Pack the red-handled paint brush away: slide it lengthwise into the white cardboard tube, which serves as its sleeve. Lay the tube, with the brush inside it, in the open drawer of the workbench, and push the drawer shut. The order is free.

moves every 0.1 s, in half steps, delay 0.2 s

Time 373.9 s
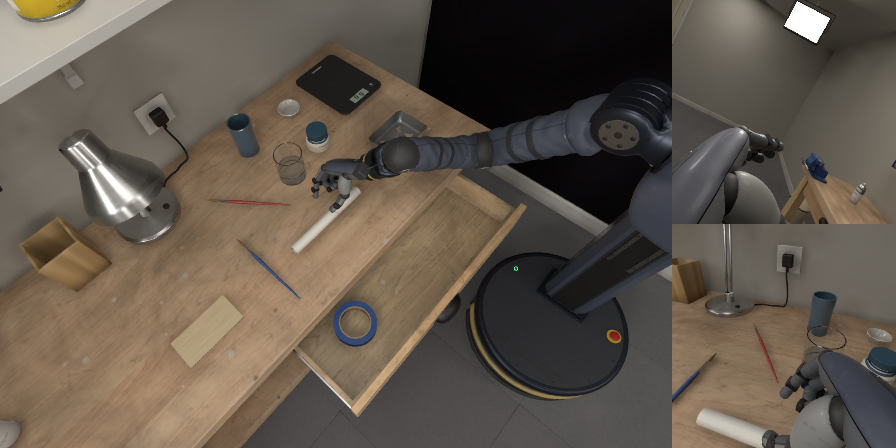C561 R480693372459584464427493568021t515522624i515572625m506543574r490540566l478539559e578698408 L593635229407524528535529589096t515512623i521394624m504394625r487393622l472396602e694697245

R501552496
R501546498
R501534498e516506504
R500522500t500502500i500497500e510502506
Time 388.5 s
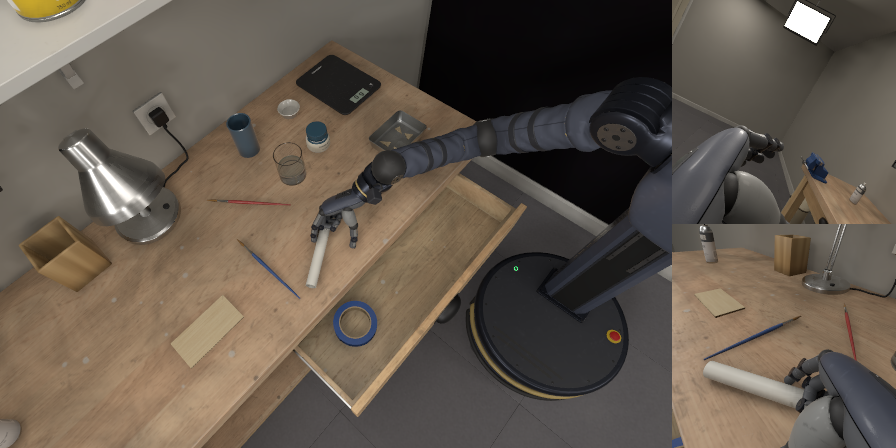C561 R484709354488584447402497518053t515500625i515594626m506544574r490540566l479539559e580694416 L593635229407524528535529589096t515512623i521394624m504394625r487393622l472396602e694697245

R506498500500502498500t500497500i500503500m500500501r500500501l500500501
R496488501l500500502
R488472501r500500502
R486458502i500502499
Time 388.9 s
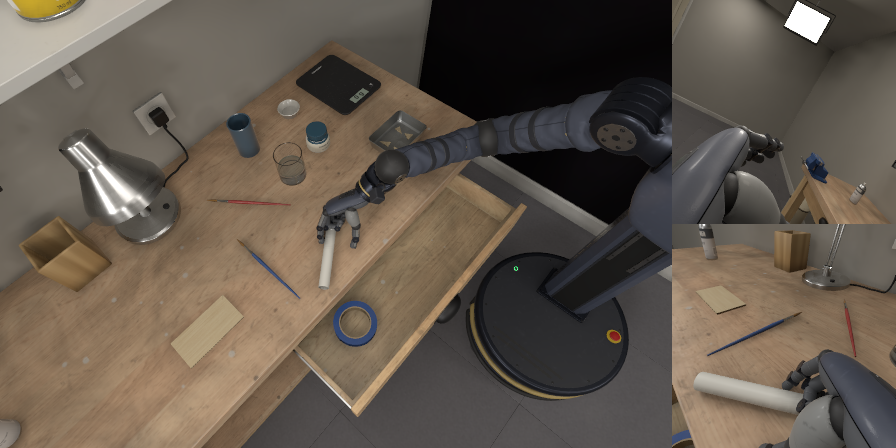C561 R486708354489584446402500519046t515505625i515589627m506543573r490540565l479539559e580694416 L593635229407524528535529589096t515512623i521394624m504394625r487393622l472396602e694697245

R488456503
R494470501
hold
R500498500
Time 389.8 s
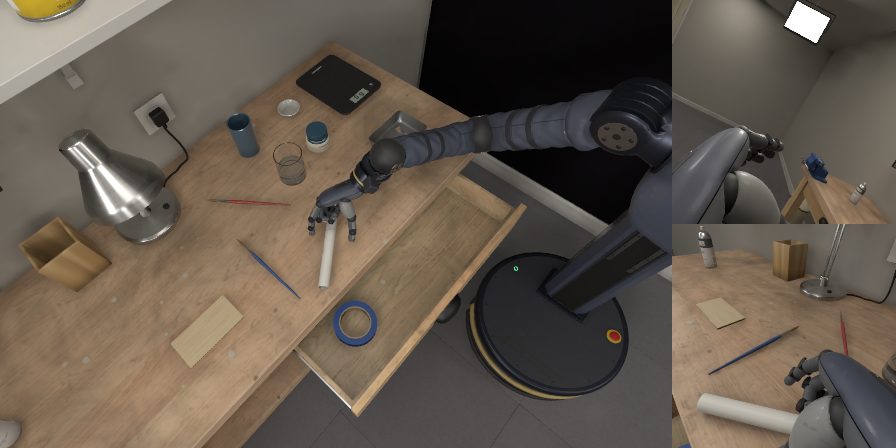C561 R483699354489584446402500519052t515501625i515592625m506544574r490540566l479539560e576691416 L593635229407524528535529589096t515512623i521394624m504394625r487393622l472396602e694697245

R478484518500528498500t501509485i502491493
R476496521502532500500t501511491i501490499
R474504521502536500500t502511496i501495500e486498485
R474510521501536498500t501510499i501495500
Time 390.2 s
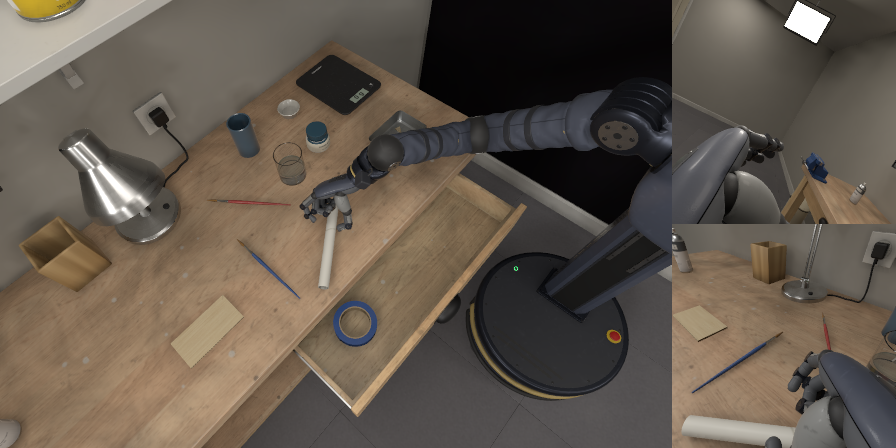C561 R479695357483584448405501533031t516514610i516576608m506544574r490540566l479539560e573690414 L593635229407524528535529589096t515512623i521394624m504394625r487393622l472396602e694697245

R474508521501536498500t500502500
R474508521501536498500t500499500i500497500
R474508521502538500500t500500499
R474508521504538499500t501503500
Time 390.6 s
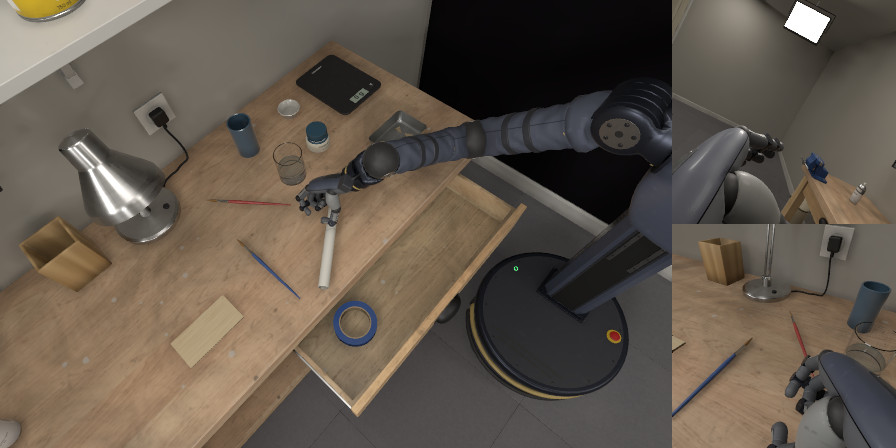C561 R473697363470585456419502559016t517525607i518567608m506544574r490540566l479539560e569690409 L593635229407524528535529589096t515512623i521394624m504394625r487393622l472396602e694697245

R474510519503536497500t500501499i500498499
R472510520501536498500t500502500i500500499
R472510520501536498500i500498499
R472508520501536498500t500504499i501496499m500500497r500501498l500500498
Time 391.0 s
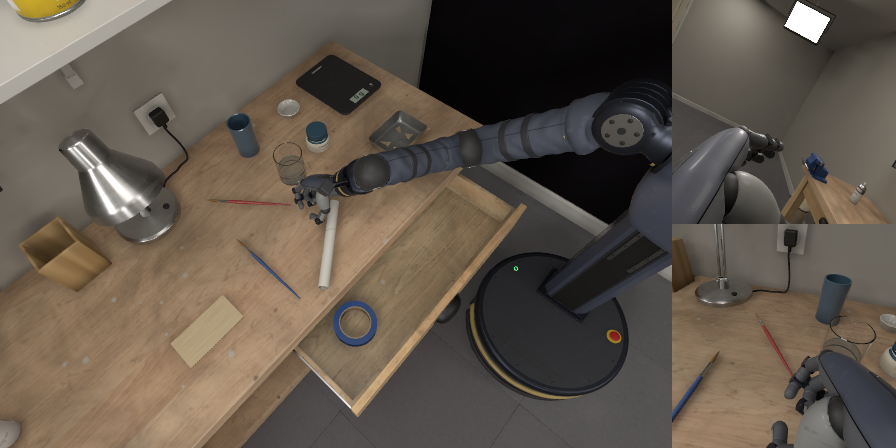C561 R467698367462586466435502576014t517526606i517566608m506544574r490540566l479539560e565690404 L593635229407524528535529589096t515512623i521394624m504394625r487393622l472396602e694697245

R472508520501538498500t500501500i500501501m499500500r500500501l501500500
R474508521502538500500m500500501r500500501
R474508519502536500500t500499501l500500501e470480464
R472508520501536498500
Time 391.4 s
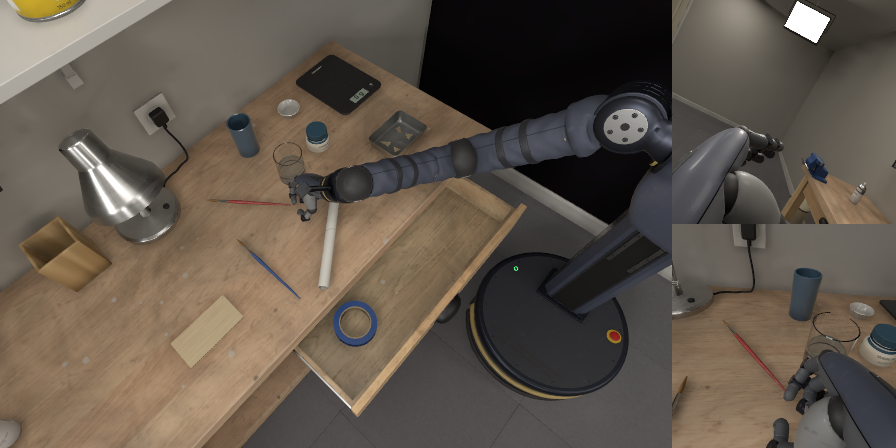C561 R461701372456587478458502591010t517529606i518564607m506544573r490540565l479539559e560688395 L593635229407524528535529589096t515512623i521394624m504394625r487393622l472396602e694697245

R472508521501536498500
R472510520502536500500
R474512519502534500500
R474518519501526498500
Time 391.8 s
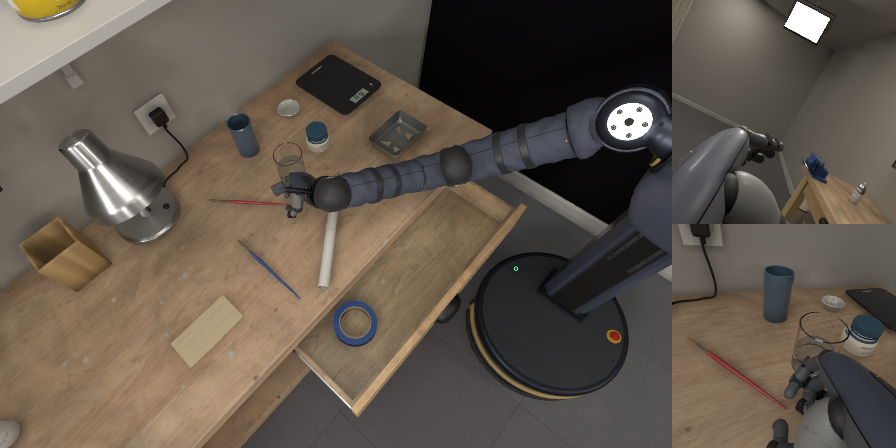C561 R454703377453588493487501599013t517528607i518567608m506544574r490540566l478539560e552681383 L593635229407524528535529589096t515512623i521394624m504394625r487393622l472396602e694697245

R476524519501520498500
R481522513500514500500
R489516507
R497508505500502500500
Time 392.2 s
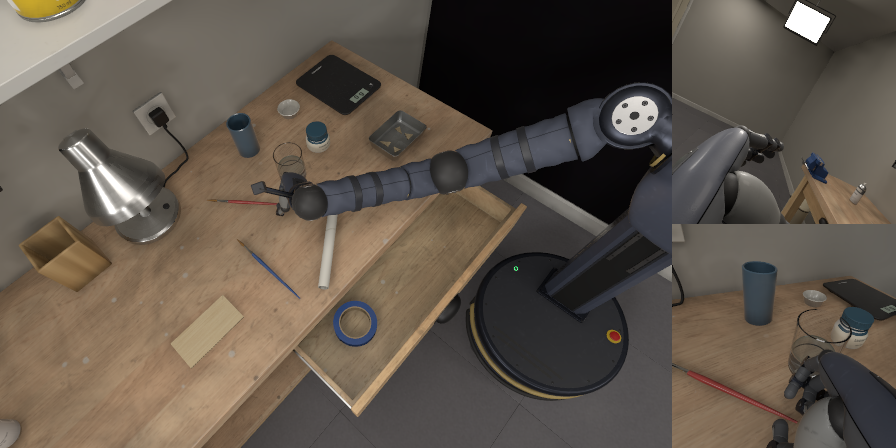C561 R449707382453588502506500600013t517528607i518567608m506544574r490540566l478539560e547674375 L593635229407524528535529589096t515512623i521394624m504394625r487393622l472396602e694697245

R499502502
hold
hold
Rt500501500i500499500
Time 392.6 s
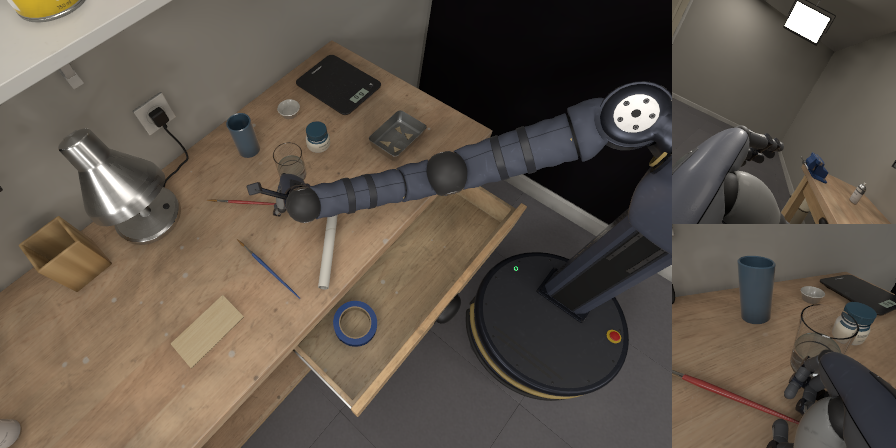C561 R447709382453588503508500600013t517528607i518567608m506544574r490540566l478539560e546673375 L593635229407524528535529589096t515512623i521394624m504394625r487393622l472396602e694697245

R500502502t500503499i500497499m500500499r500500499l500500499
R501506504t500500499i500499500m499500500r499500500l501500500
R500508506t500501500i500499500
R499508504t500499500
R499508504
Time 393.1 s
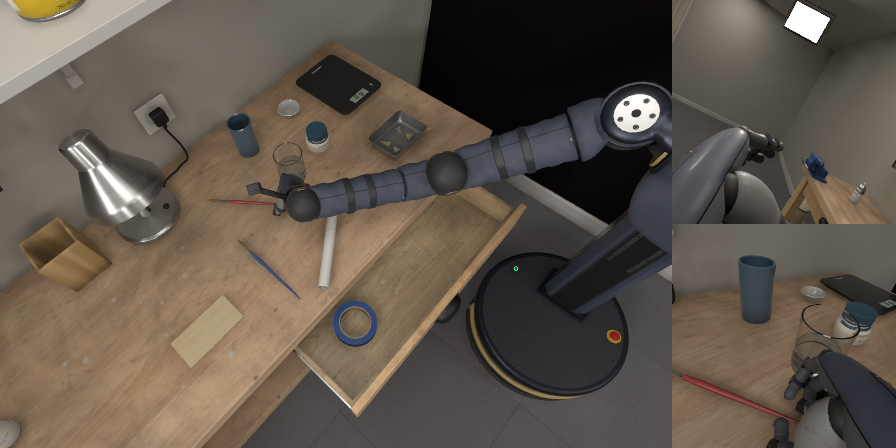C561 R447710383453588503508500600011t517529606i518565608m506544574r490540566l479539559e546673375 L593635229407524528535529589096t515512623i521394624m504394625r487393622l472396602e694697245

R501510504500502500500m501500500r501500500
R500510502
R500510500
R500510500
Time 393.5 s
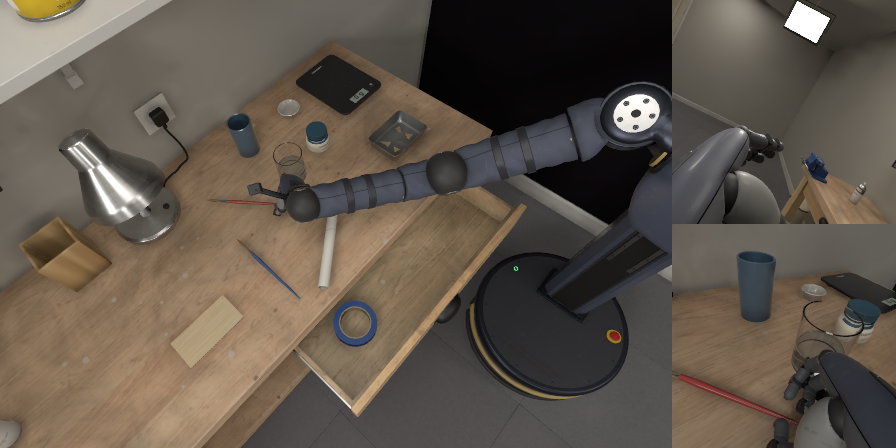C561 R447711384453588503508501600011t517528606i518565608m506543574r490540566l479539560e546673375 L593635229407524528535529589096t515512623i521394624m504394625r487393622l472396602e694697245

R500510500
R500510500
R500510500
R502512500
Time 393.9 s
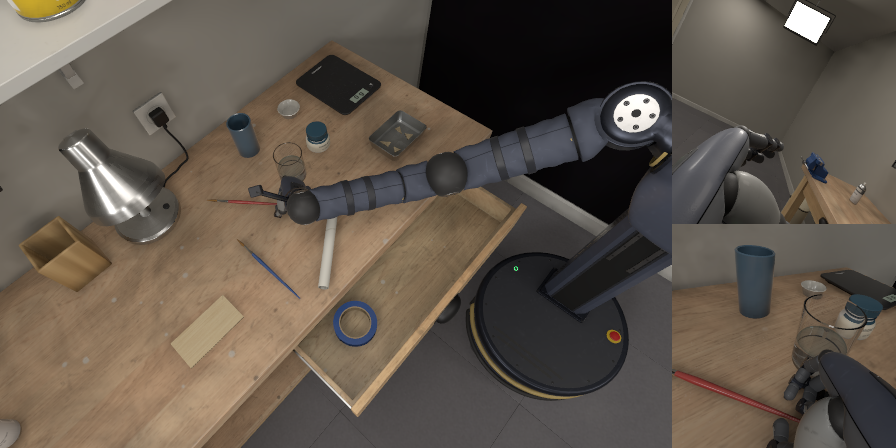C561 R447714384453588504509501600011t517528606i518565608m507544574r490540566l479539560e546673374 L593635229407524528535529589096t515512623i521394624m504394625r487393622l472396602e694697245

R502512500
R502516500
R500500500t500501501
hold
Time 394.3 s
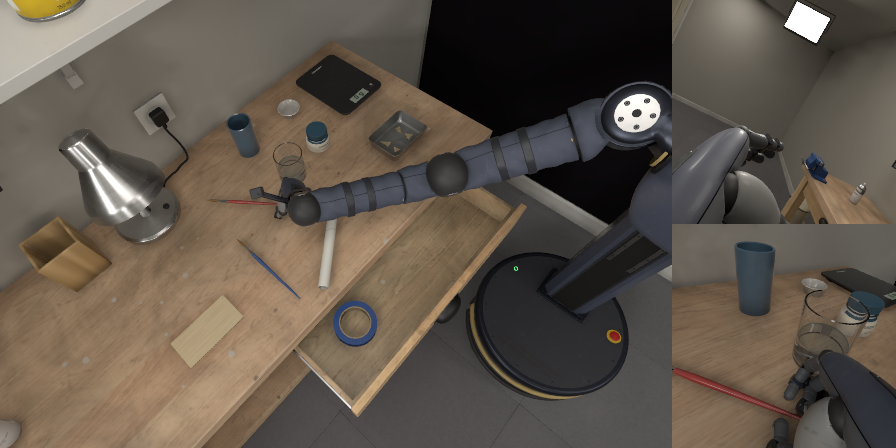C561 R447715384453588504509500600011t518528606i518565607m507544574r490540566l479539560e547673374 L593635229407523528535529589096t515512623i521394624m504394625r487393622l472396602e694697245

R498500500500500500500i499501501
hold
hold
hold
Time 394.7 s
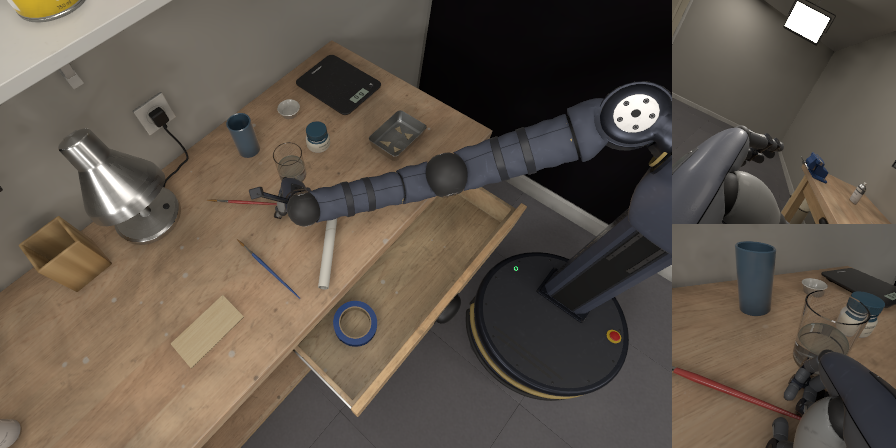C561 R447715384453588504509500600010t518529607i517565608m507544574r490540566l479539560e547673374 L593636229407524528535529589096t515512623i521394624m504394625r487393622l472396602e694697245

R500502500t500505500i501495500
hold
Ri501495500
Ri500495500
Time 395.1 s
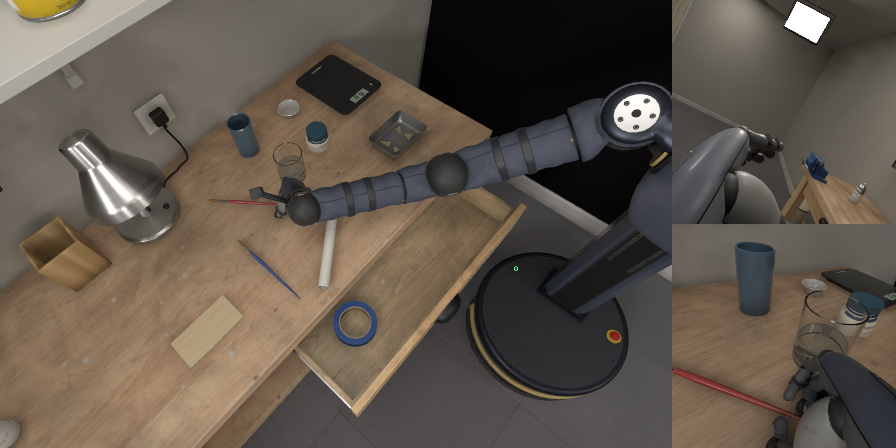C561 R447715384453588504509500600007t518531607i518563608m507544574r490540566l479539560e547673374 L593635229407524528535529589096t515512623i521394624m504394625r487393622l472396602e694697245

Ri500495500
Rt499502500i500495500
Rt499503500i500495500
R500502500i501495500
